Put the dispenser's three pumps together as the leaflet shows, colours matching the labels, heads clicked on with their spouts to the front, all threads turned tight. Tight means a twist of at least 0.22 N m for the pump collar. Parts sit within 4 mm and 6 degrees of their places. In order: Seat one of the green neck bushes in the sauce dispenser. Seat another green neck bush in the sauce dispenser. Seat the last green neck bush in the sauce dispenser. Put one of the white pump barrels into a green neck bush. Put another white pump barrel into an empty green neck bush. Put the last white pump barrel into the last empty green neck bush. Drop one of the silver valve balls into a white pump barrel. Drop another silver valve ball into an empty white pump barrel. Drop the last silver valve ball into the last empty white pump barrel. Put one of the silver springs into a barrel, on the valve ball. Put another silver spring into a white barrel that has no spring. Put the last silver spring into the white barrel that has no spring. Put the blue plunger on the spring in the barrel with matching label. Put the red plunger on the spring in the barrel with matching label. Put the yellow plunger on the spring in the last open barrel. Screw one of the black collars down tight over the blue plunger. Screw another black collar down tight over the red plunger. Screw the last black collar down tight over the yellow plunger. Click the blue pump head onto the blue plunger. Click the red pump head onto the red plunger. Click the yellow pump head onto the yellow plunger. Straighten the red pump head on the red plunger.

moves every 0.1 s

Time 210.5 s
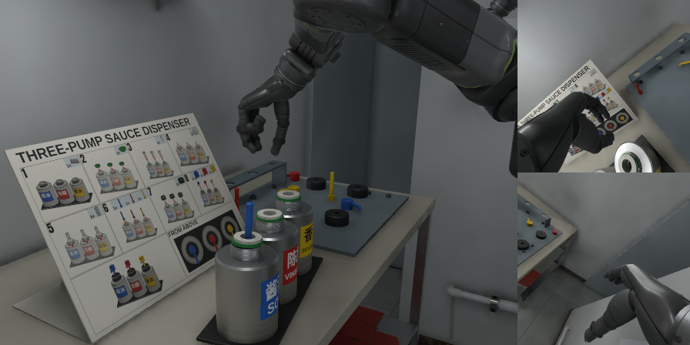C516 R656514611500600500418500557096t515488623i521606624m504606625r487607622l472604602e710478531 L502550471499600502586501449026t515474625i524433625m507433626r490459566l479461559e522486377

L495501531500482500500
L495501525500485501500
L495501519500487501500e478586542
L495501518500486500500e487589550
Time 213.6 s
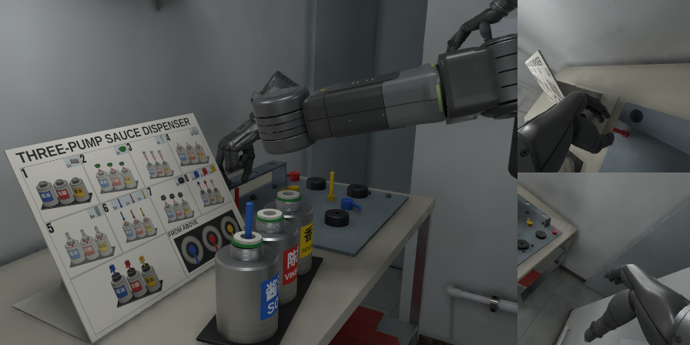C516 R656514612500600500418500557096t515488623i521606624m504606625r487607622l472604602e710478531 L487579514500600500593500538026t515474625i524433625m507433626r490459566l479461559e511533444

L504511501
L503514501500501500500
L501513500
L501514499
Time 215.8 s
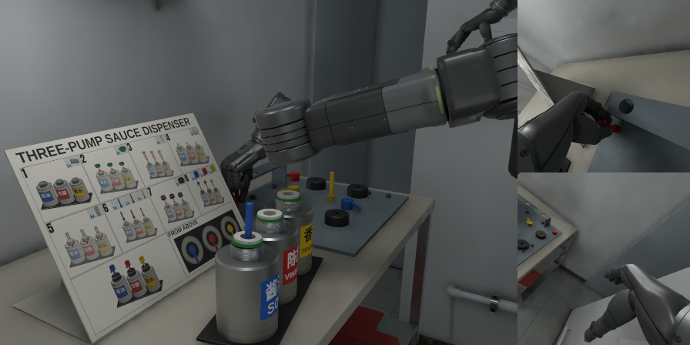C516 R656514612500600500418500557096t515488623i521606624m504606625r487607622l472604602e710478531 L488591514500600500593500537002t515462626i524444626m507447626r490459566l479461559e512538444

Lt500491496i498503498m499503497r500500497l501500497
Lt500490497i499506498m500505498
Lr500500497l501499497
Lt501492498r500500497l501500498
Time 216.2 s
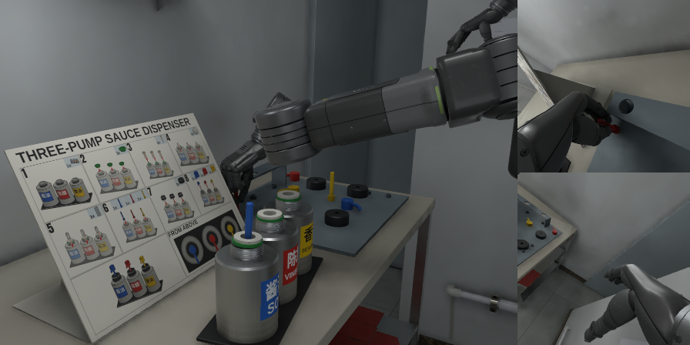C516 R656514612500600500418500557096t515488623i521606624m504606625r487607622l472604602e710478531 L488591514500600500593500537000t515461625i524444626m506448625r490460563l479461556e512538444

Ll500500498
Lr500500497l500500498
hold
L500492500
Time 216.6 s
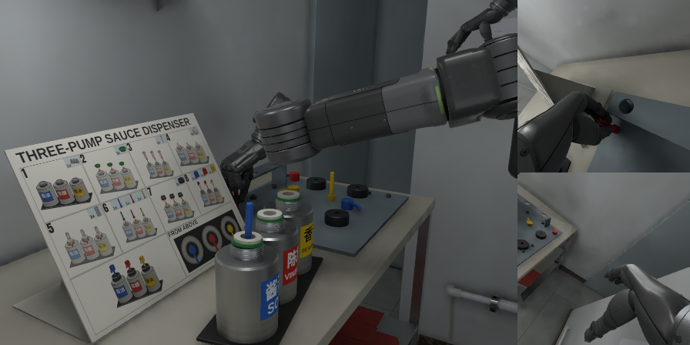C516 R656514612500600500418500557096t515488623i521606624m504606625r487607622l472604602e710478531 L488591514500600500593500537000t515461625i524444626m506449625r490460559l479460554e512538444

L500479500i498506498m500502499r500499499l500499499
L501466498500502500500e495485497
L502459494500505501500e492481492
L503458490500510501500r499499499l500499499
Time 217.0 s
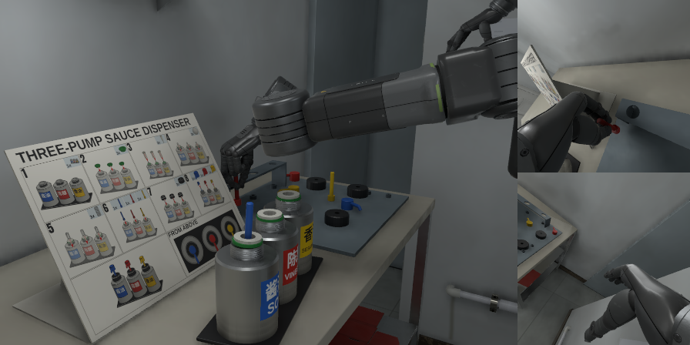C516 R656514612500600500418500557096t515488623i521606624m504606625r487607622l472604602e710478531 L488579514500600500594500534000t515461625i524444626m506449625r490459558l479460553e510533443

L503462486500515502500
L503465483500518502500
L504469482499519502500
L504471482500519502500
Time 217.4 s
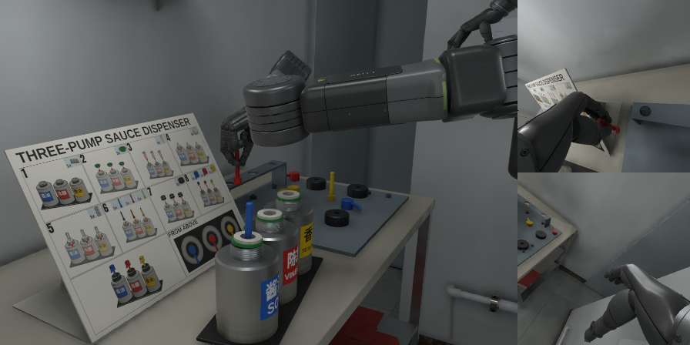C516 R656514612500600500418500557096t515488623i521606624m504606625r487607622l472604602e710478531 L489565507497600500599503512000t515461625i524444626m506449625r490458558l478459552e507527432

L504474483500519503500
L504477482500519503500
L505480481500519503500
L505483480501519502500
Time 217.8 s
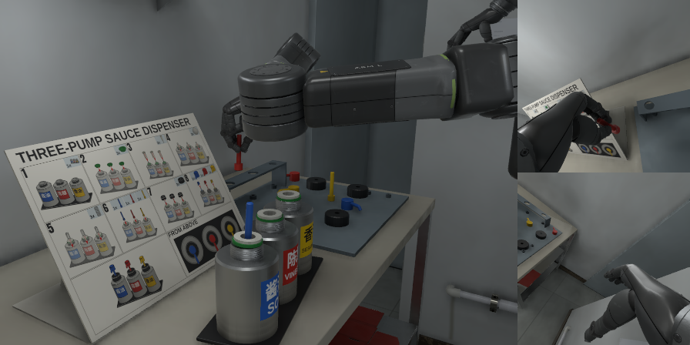C516 R656514612500600500418500557096t515488623i521606624m504606625r487607622l472604602e710478531 L490556500493600501598508484000t515461625i524444626m506449625r490458558l478459552e505522418

L505487480501519502500
L504489479501519503500
L505492479501519503500
L505494478502519502500
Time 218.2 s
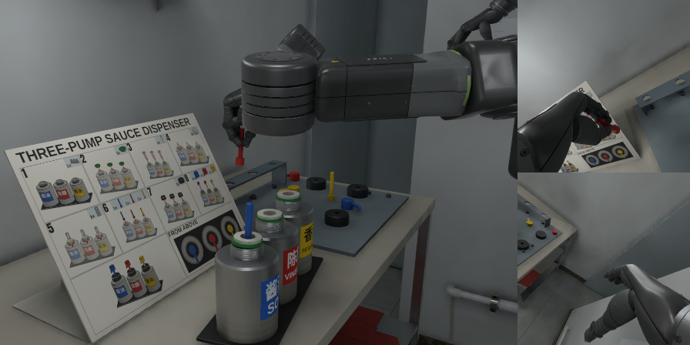C516 R656514612500600500418500557096t515488623i521606624m504606625r487607622l472604602e710479531 L491552494490599504592511462000t515461625i524444626m506449625r490458558l478459552e507517402

L505496478502519502500
L505496477502519503500
L506497476502519503500i498507497m500501500
L506497475503519502500
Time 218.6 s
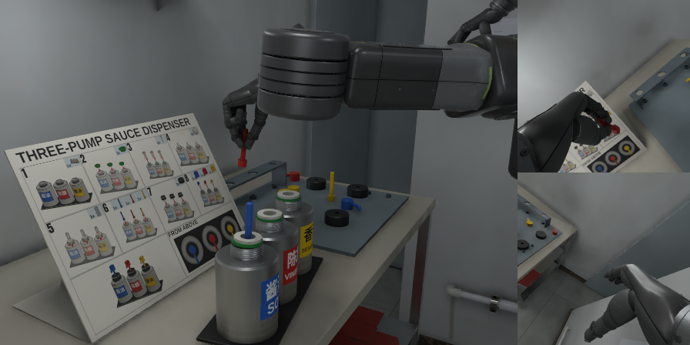C516 R656514612500600500418500557096t515488623i521606624m504606625r487607622l472604602e709479531 L493551484488599510576516437000t515461625i524444626m506449625r490458558l478459552e513509384

L506497474503519502500e527482456
L506498473504519502500
L506497472504519502500
L506497471504518502500
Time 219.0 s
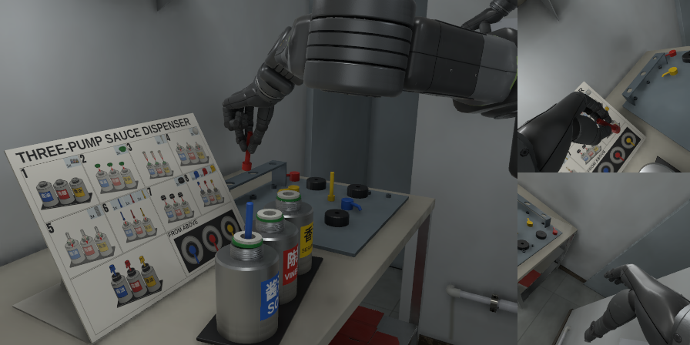C516 R656514611500600500418500557096t515488623i521606624m504606625r487607622l472604602e710478531 L496550473489598518556521420000t515461625i524444626m506449626r490458558l478459552e525502367

L506497470504518501500
L505497468504518501500e533495471
L504496466505517502500e532518470
L506497465506517502500e531536471
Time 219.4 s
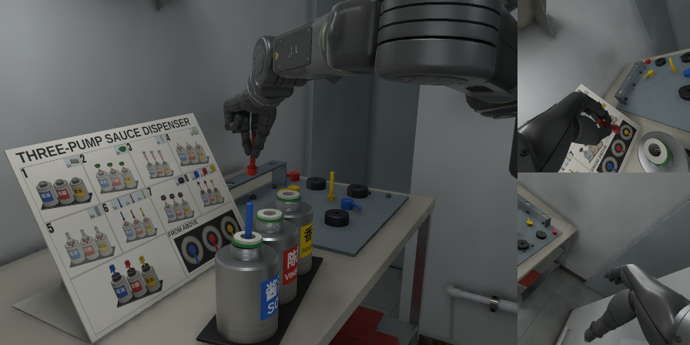C516 R656514611500600500418500557096t515488623i521606624m504606625r487607622l472604602e710478531 L498549460492596526534528410000t515461625i524444626m506449626r490458558l478459552e539500354

L508498460506518501500e533547473
L509498455507518501500
L510498450508517501500
L511501449508515501500
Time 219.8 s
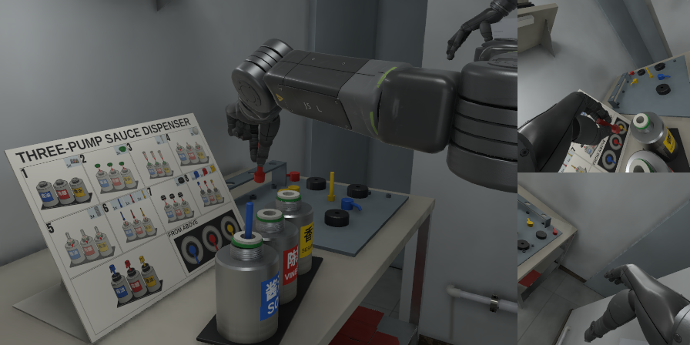C516 R656514611500600500418500557096t515488623i521606624m504606625r487607622l472604602e710479531 L501549443497593538513538408000t515461625i524444626m506449626r490458558l478459552e553520344

L510506454507511500500
L508511466504507500500
L504515481
L502515493500501500500
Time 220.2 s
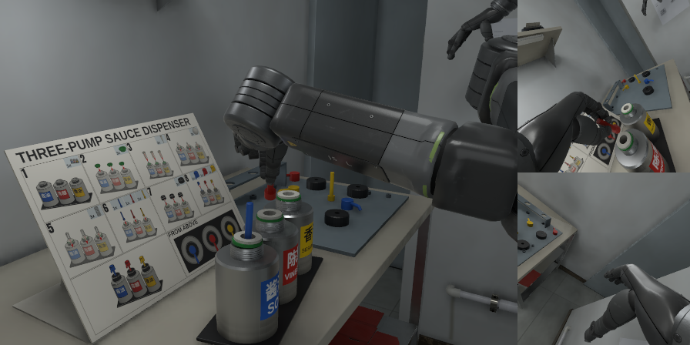C516 R656514611500600500418500557096t515488623i521606624m504606625r487607622l472604602e710479531 L504552429501589545503545411000t515461625i524444626m506449626r490458558l478459552e564531342

L500509499
hold
hold
hold
hold
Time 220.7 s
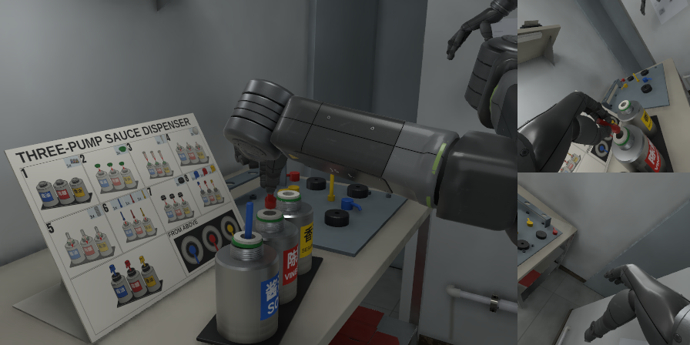C516 R656514611500600500418500557096t515488623i521606624m504606625r487607622l472604602e710479531 L504555428501589545503545411000t515461625i524444626m506449626r490458558l478459552e564532342

hold
hold
L500500502
L500500503
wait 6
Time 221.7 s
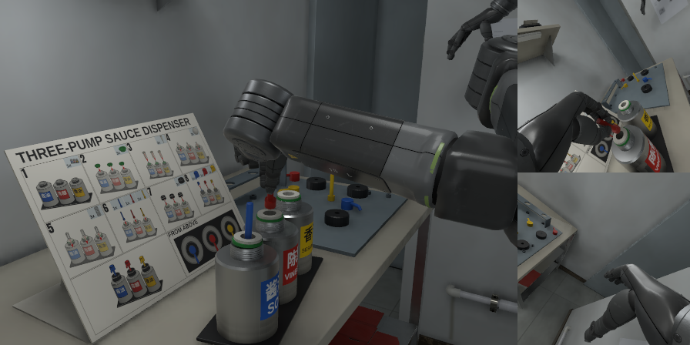C516 R656514611500600500418500557096t515488623i521606624m504606625r487607622l472604602e710479531 L504555428501589545503545411000t515461625i524444626m506449626r490458558l478459552e564532342

L501502501499500501500e502494498
L501504500498499502500e503489497
L501504499e502486497
L500503498e503485496
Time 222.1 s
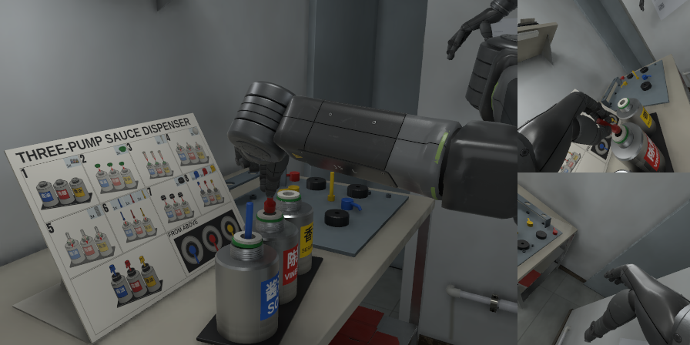C516 R656514611500600500418500557096t515488623i521606624m504606625r487607622l472604602e710478531 L504557428499590543503543410000t515461625i524444626m506449626r490458558l478459552e565528341

L501502497e501482497
L500501497e501481497
L500501497e500484499
L500500499499500500500e499485499
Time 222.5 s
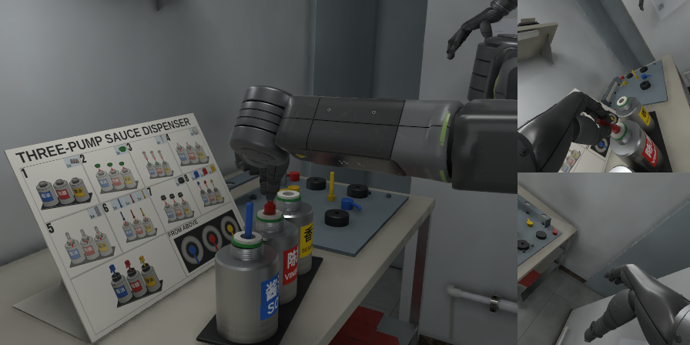C516 R656514611500600500418500557096t515488623i521606624m504606625r487607622l472604602e710478531 L504558426499590543503543410000t515461625i524444626m506449626r490458558l478459552e565521340

L500499504492500500500
L500496509485500500500
L500497513480500499500
L500498514479500499500
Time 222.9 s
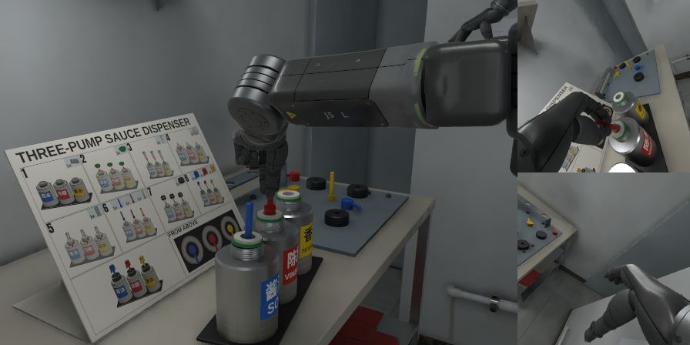C516 R656514611500600501418500557096t515488623i521606624m504606625r487607622l472604602e710478531 L504557428500597523503523403000t515461625i524444626m506449626r490458558l478459552e559508342

L500499514479500500500
L500500513481500500500
L501501509488500500500
L500501504
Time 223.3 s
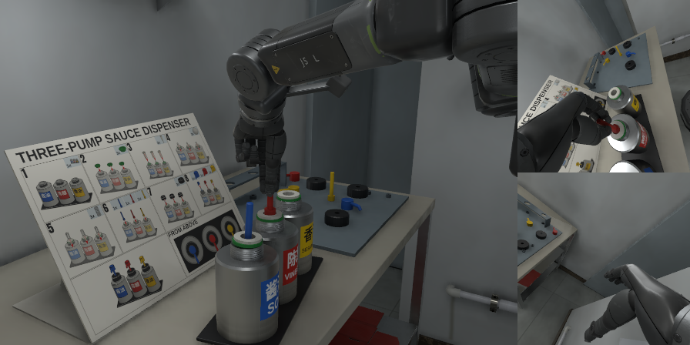C516 R656514611500600500418500557096t515488623i521606624m504606625r487607622l472604602e710478531 L504558432500600502503502400000t515461625i524444626m506449626r490458558l478459552e550493349

L500500501
L500499500500500500500
L501499500t500492498i499507498m500500499
hold
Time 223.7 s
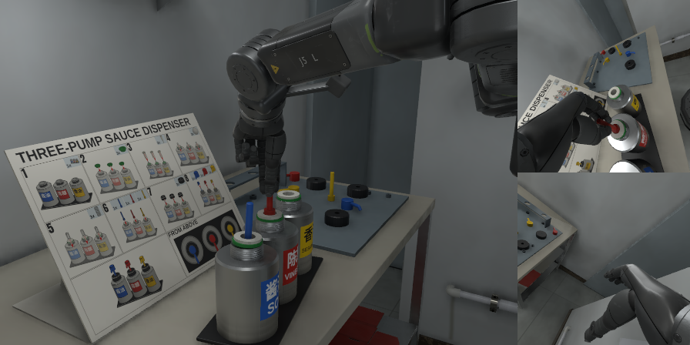C516 R656514611500600500418500557096t515488623i521606624m504606625r487607622l472604602e710478531 L504558432500600501503501400000t515460625i524444626m506449625r490458558l478459552e549493349

hold
Lt501492497i498505498m500504498
hold
L500503501t501494498i499504499m500502499l500500501
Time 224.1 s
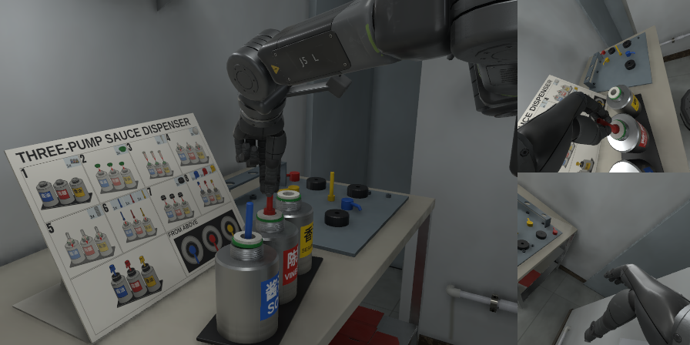C516 R656514611500600500418500557096t515488623i521606624m504606625r487607622l472604602e710478531 L504558432500600502503501400000t515460624i524444626m507449625r490458558l478459552e549493349

L500510501t501502499i500498499m500495500r500500502l501502502
L500513501t500510500i500492500m500487501r500501506l500501503
L500510501t500513500i500489499m500485500r501502505l501502506
L501505501t500512500i499491499m500486500r500500502
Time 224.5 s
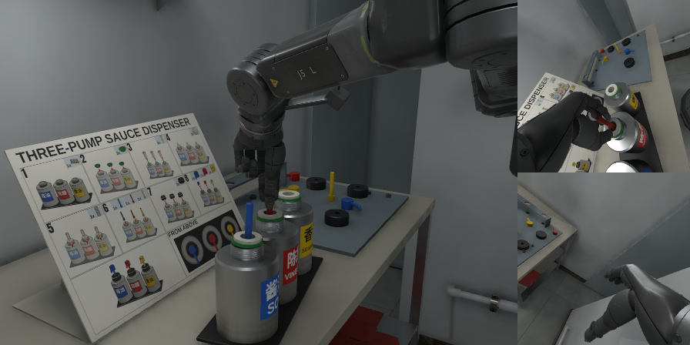C516 R656514611500600500418500557096t515488623i521606624m504606625r487607622l472604602e710478531 L504562432500600502503502400019t515470624i524435625m506436625r490460563l478461557e548494349

L501502500t500506500m500491500r500500502l501501504
Li499499500m500498500r500500502
hold
Lm500502500r500500502
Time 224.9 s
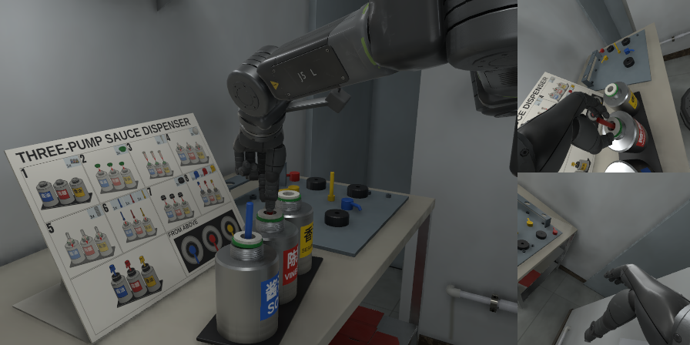C516 R656514611500600500418500557096t515488623i521606624m504606625r487607622l472604602e710478531 L504563432500600502503502400027t515474624i523432625m506431625r490460565l479461560e548494349

hold
hold
hold
L500486501
L501473501
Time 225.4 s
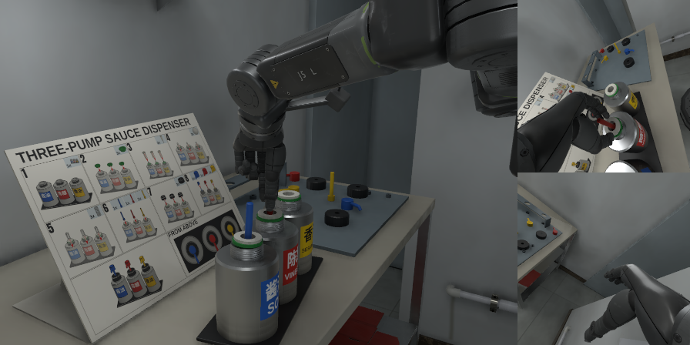C516 R656514611500600500418500557096t515488623i521606624m504606625r487607622l472604602e710478531 L504561432500600502503502400026t515474624i523433625m506433625r490460566l479461560e548494349

L501468502
L503471505500501500500e503490503
L506479515500503500500e495491507
L510488528500506499500
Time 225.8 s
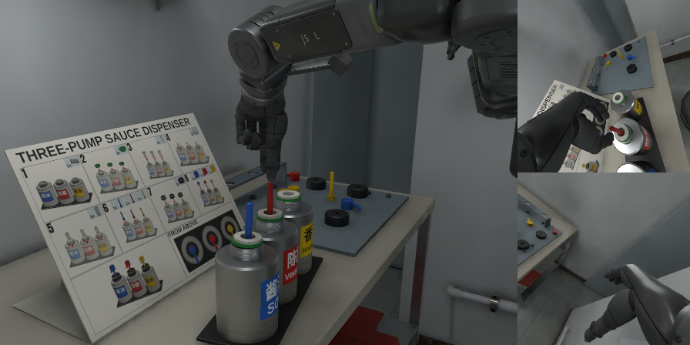C516 R656514611500600500418500557096t515488623i521606624m504606625r487607622l472604602e710478531 L505550434500600501501501400026t515474624i523433625m506433625r490460566l479461560e550490350

L516498544500509499500
L520506554500511500500
L523511560500513501500
L524513562500513500500
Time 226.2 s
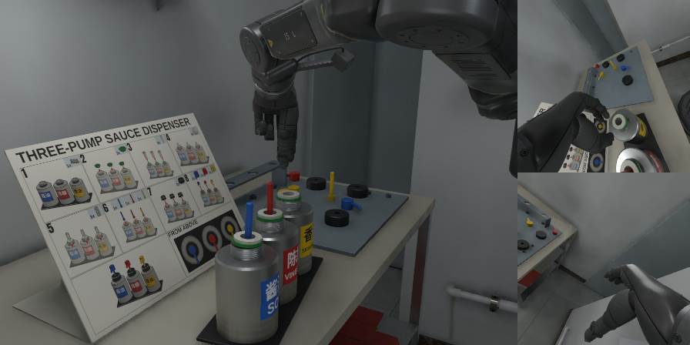C516 R656514611500600501418500557096t515488623i521606624m504606625r487607622l472604602e710478531 L512552454500600501487501401026t515474624i523433625m506433625r490460566l479461560e535491360

L524513563500513500500
L523512562500513500500
L523512562501513500500
L524513561501513500500
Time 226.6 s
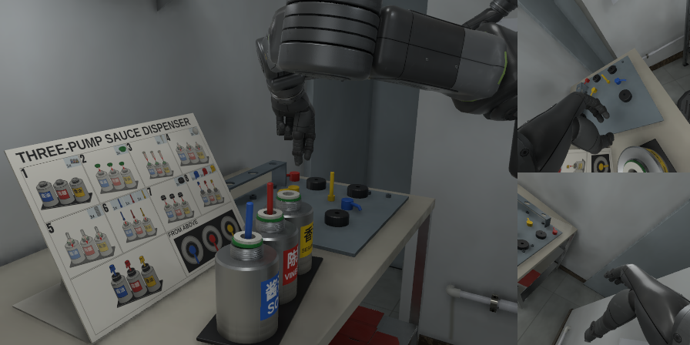C516 R656514611500600500418500557096t515488623i521606624m504606625r487607622l472604602e710478531 L521557479501600500468500405026t515474624i523433625m506433625r490460566l479461560e515502380

L524513561501513501500
L524512562501513501500
L524512562500513501500
L525512562500513500500e498545576
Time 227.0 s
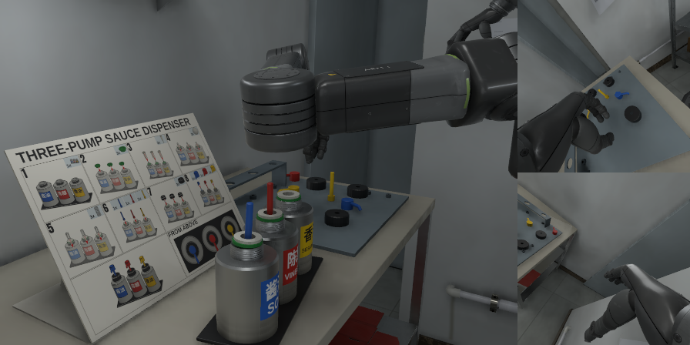C516 R656514612500600500418500557096t515488623i521606624m504606625r487607622l472604602e710478531 L530563504501600500452500412026t515474624i523433625m506433625r490460566l479461560e506526409

L526512561501513500500e506534574
L526512561501513501500e512525572
L525513560501513501500
L524514559501513501500
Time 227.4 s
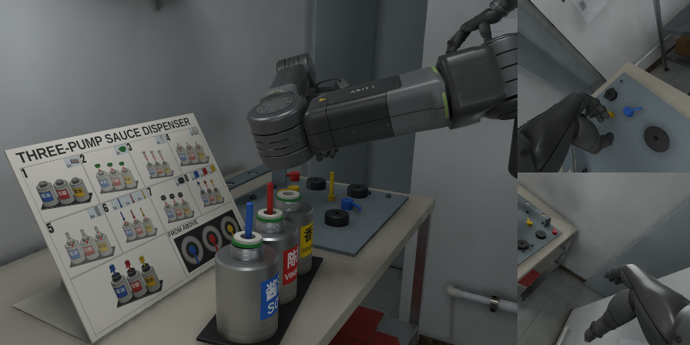C516 R656514612500600500418500557096t515488623i521606624m504606625r487607622l472604602e710478531 L539568526501600500438500421026t515474624i523433625m506433625r490460566l479461560e510537438

L521517553501512500500
L518519544501510500500
L512520528501506500500
L506518514501503501500
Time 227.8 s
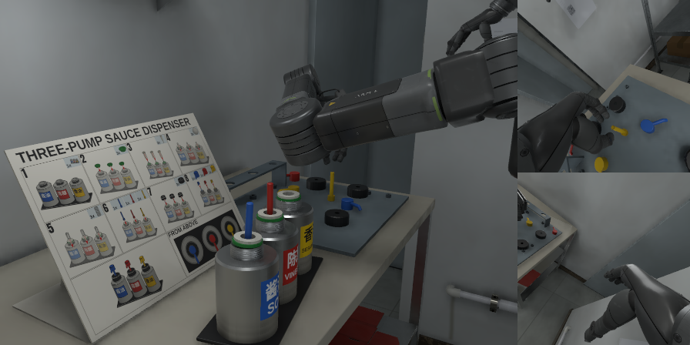C516 R656514612500600500418500557096t515488623i521606624m504606625r487607622l472604602e710478531 L547576548501600500426500432026t515474624i523433625m506433625r490460566l479461560e520541458

L501511503
hold
hold
hold
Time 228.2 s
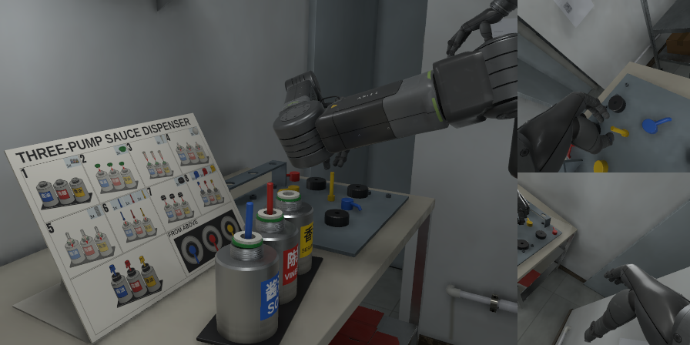C516 R656514612500600500418500557096t515488623i521606624m504606625r487607622l472604602e710478531 L548579549500600500426500433026t515474624i523433625m506433625r490460566l479461560e521542459

hold
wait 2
L500499497
hold
hold
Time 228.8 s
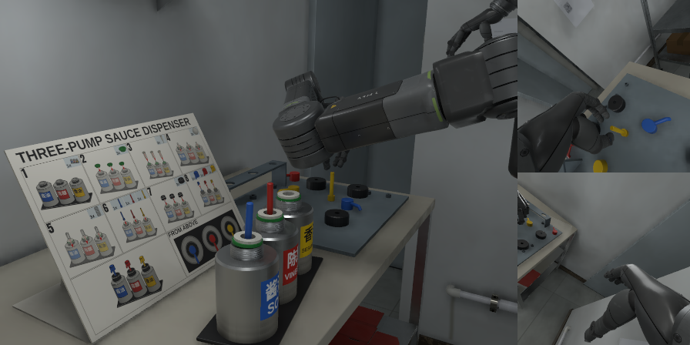C516 R656514612500600500418500557096t515488623i521606624m504606625r487607622l472604602e710478531 L547579549500600500426500433026t515474624i523433625m506433625r490460566l479461560e521543459

hold
L500505497
L500511496499501499500
L500514496
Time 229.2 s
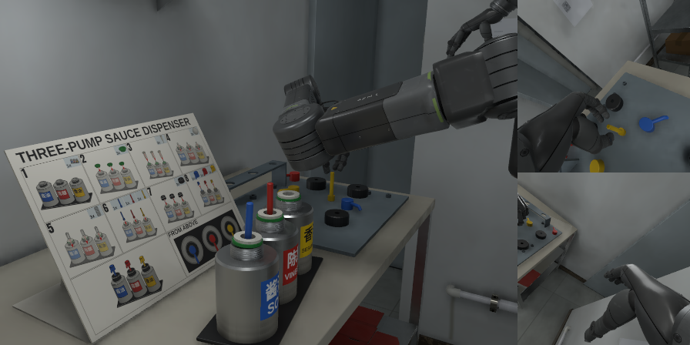C516 R656514612500600500418500557096t515488623i521606624m504606625r487607622l472604602e710478531 L547582548501600500425500433026t515474624i523433625m506433625r490460566l479461560e521544458

L500513498
L500513499
L500513499
L500513499
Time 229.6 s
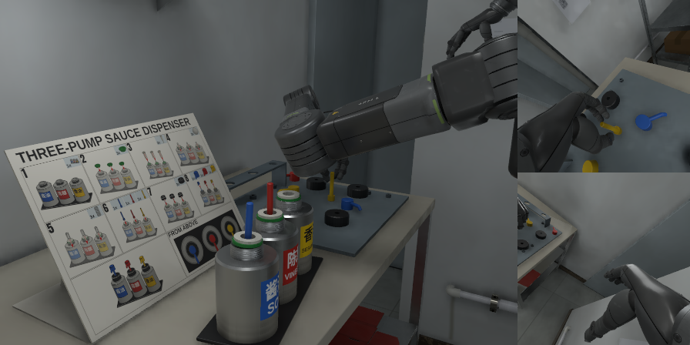C516 R656514612500600500418500557096t515488623i521606624m504606625r487607622l472604602e710478531 L547588548501600499425500434026t515474624i523433625m506433625r490460566l479461560e522546458

L500512499
hold
L500502498
hold
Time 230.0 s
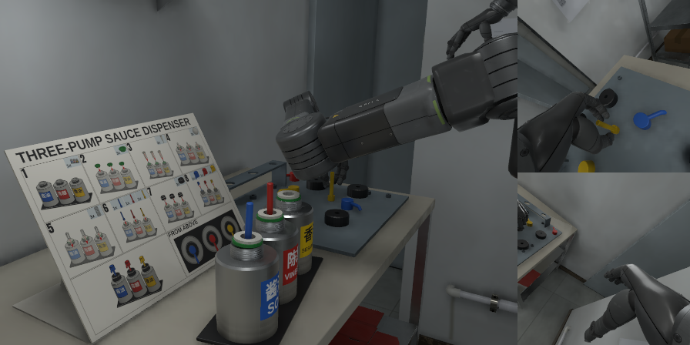C516 R656514612500600500418500557096t515488623i521606624m504606625r487607622l472604602e710478531 L547591548501600499425500434026t515474624i523433625m506433625r490460566l479461560e522548457

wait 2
Lt500495500i500504500m500504500
hold
Li500504500m500504500
Lt500496500i500504500m500504500
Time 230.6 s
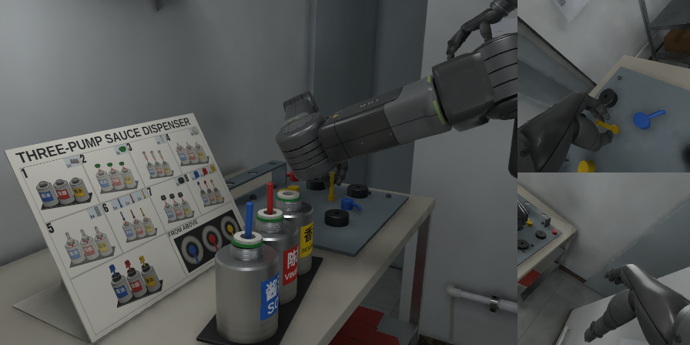C516 R656514612500600500418500557096t515488623i521606624m504606625r487607622l472604602e710478531 L547591548501600499425500433018t515469624i523436625m506436625r490460566l479461560e522548457

Lt500496500i500504500m500504500
Lt500496500i500504500m500504500
Lt500496500i500504500m500504500
Lt500496500i500504500m500504500
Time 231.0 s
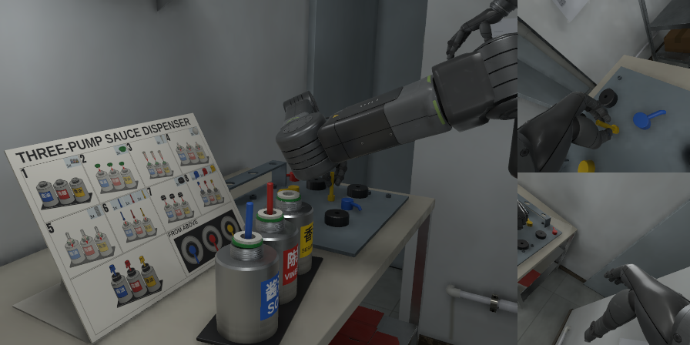C516 R656514612500600500418500557096t515488623i521606624m504606625r487607622l472604602e710478531 L547591548501600500425500433009t515465624i523441625m506441625r490460566l479461560e522548457

Lt500496500i500504500m500505500
Lt500496500i500504500m500505500
Lt500501500i500505500m500499500
Li500505500
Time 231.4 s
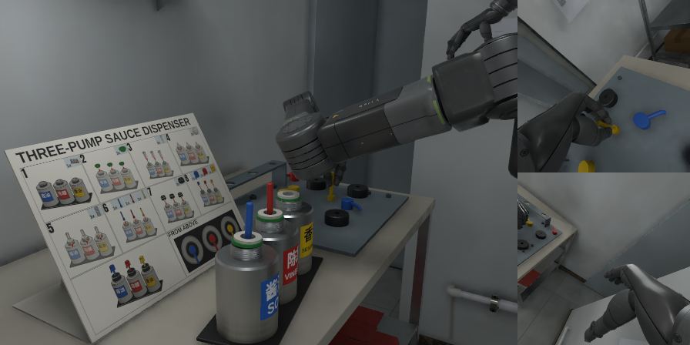C516 R656514612500600500418500557096t515488623i521606624m504606625r487607622l472604602e710478531 L547590548501600500425500433003t515463625i524446625m507444626r490460566l479461560e522547457

Lt500495499i500501500m500503499
Lt500491498i499501499m500506499r500500498l500499498
Lt500493498i500499499m500505499r500500497l500500497
Li500501499
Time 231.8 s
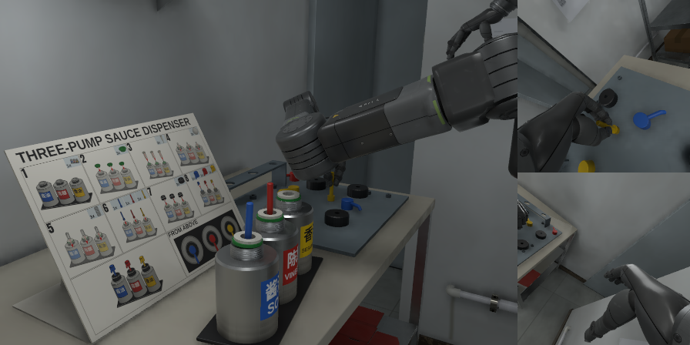C516 R656514612500600500418500557096t515488623i521606624m504606625r487607622l472604602e710478531 L547591548501600500425500433002t515462625i523447625m507444626r490459564l479461558e522547457

Lt500494498i500502499r500500497l501500497
Lm499505498
Lr500499498
L500498499r500499498l500499499
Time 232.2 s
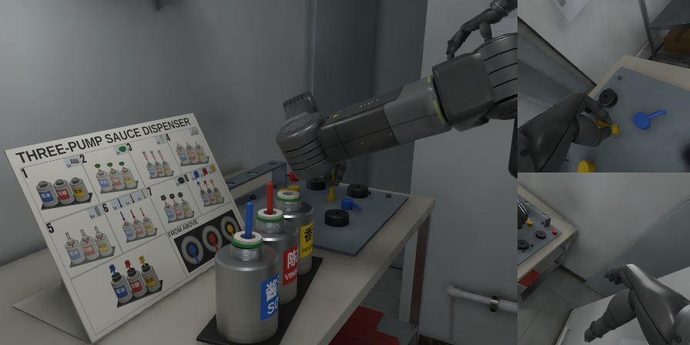C516 R656514612500600500418500557096t515488623i521606624m504606625r487607622l472604602e710478531 L547591548501600500425500433001t516462624i524447625m506444626r490459561l479461555e522548457

L500489498
L500479495501499500500
L501472483502496499500e485490481
L502472468503493498500
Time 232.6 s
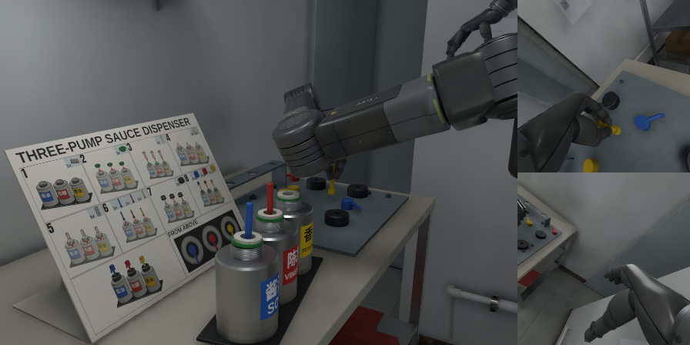C516 R656514612500600500418500557096t515488623i521606624m504606625r487607622l472604602e710478531 L547585546501600500426501433001t516462624i524447625m506444626r490459560l479460554e519545454

L502474455503490496500l500500499
L501478448504488495500m500505497
L498480445504487495500t499493498r500499499
L496481444505487496500m500506497r500499498l500499499
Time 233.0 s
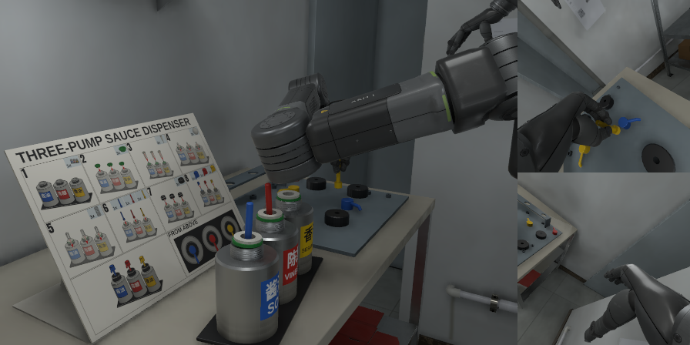C516 R656514612500600500418500557096t515488623i521606624m504606625r487607622l472604602e710478531 L548575526505600507439509421001t516462624i524447625m506445626r490458560l478460554e510541431

L494481444505487496500t499492498
L492481444505487496500l500499499
L489481445505487496500
L486481446506487496500
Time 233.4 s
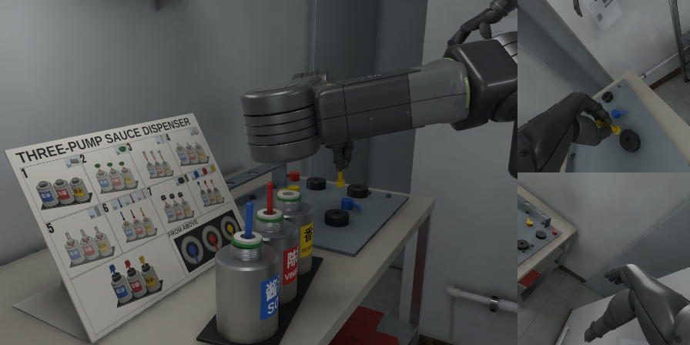C516 R656514612500600500418500557096t515488623i521606624m504606625r487607622l472604602e710478531 L544567504508598516455518412001t516461625i524447625m507444626r490458558l478459553e507524401

L484482447506488497500e523416438
L480481448505487498500e534424442
L476480450506486498500
L473481451506486498500
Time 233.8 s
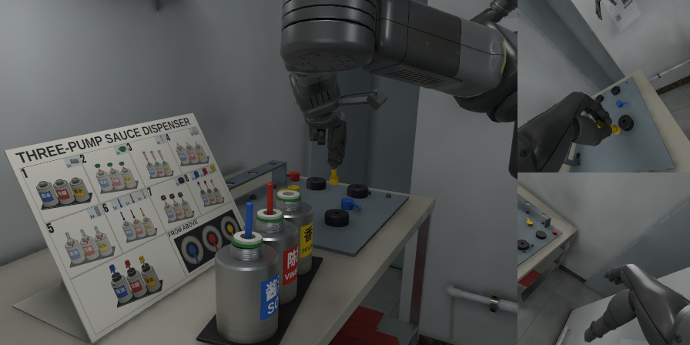C516 R656514611500600500418500557096t515488623i521606624m504606625r487607622l472604602e710478531 L537560483508596526473527408001t516461625i524447625m507444626r490458558l478459552e520494376

L471482452506486498500
L470482453506487498500
L469483455506487499500
L468485457506488499500
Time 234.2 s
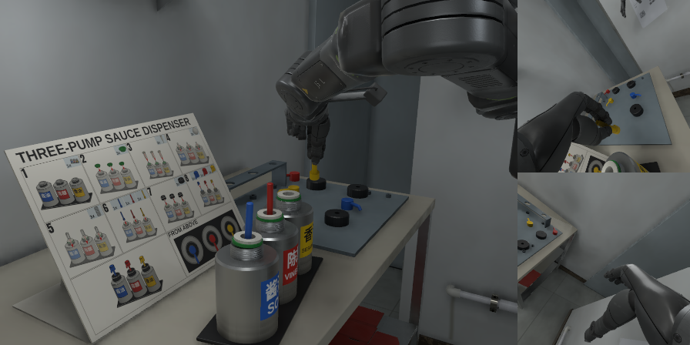C516 R656514611500600500418500557096t515488623i521606624m504606625r487607622l472604602e710479531 L524553464504593536491536407001t516461625i524447625m507444626r490458558l478459552e540497354

L470492464505489499500
L476500474503492500500
L485509486501495500500
L493513494
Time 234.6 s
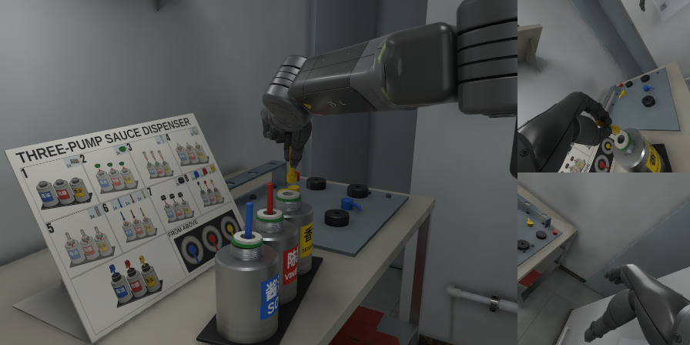C516 R656514611500600500418500557096t515488623i521606624m504606625r487607622l472604602e710478531 L514552453500591542503542409001t516461625i524447625m507444626r490458558l478459552e551504346

L498510499
hold
Lt498493497i500501500m499507497
hold
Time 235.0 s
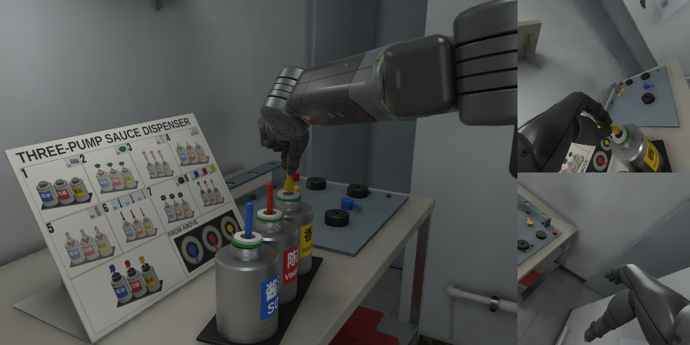C516 R656514611500600500418500557096t515488623i521606624m504606625r487607622l472604602e710478531 L514555452500591541503541409001t516461625i524447625m506444626r490458558l478459552e551506346

hold
hold
L500499501
L500499502
